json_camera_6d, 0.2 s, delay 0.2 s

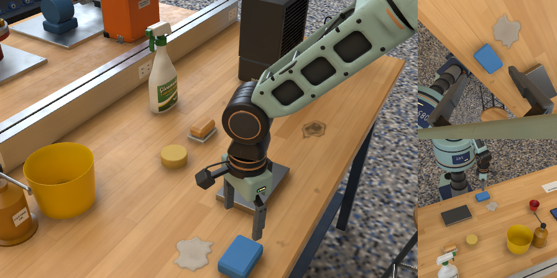R 62 145 825, -1 81 59, -52 -51 69, 80. Camera 740, 1 -81 -59
{"arm": {"position": [0.062, 0.145, 0.825], "rotation": [-0.855, 0.301, -0.423, -0.519, -0.510, 0.687], "gripper": 0.080}}

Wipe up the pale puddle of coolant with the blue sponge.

{"arm": {"position": [0.056, 0.182, 0.841], "rotation": [-0.654, 0.439, -0.616, -0.756, -0.396, 0.522], "gripper": 0.080}}
